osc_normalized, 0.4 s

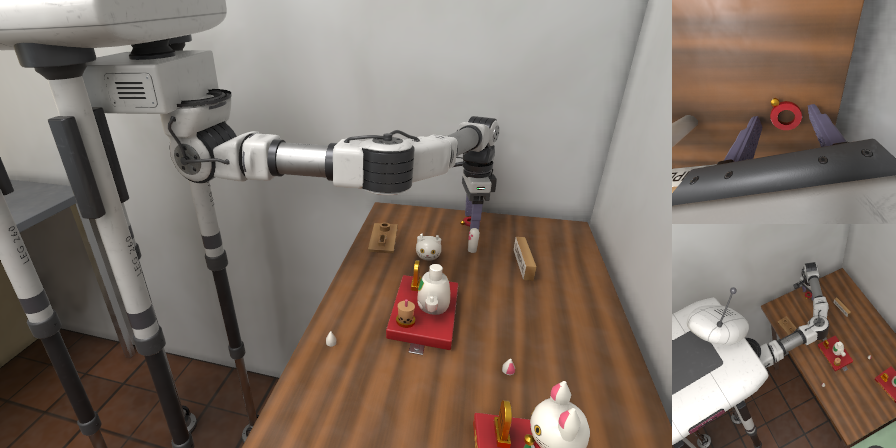R 786 280 17, 1 0 -100, -12 99 0, 66. Base. Camera 677 -744 531, -21 86 -47, 98 21 -4

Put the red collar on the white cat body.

[-0.001, -0.002, -0.009, -0.003, 0.005, 0.000, 0.51, 0.000, 0.000, 0.000]
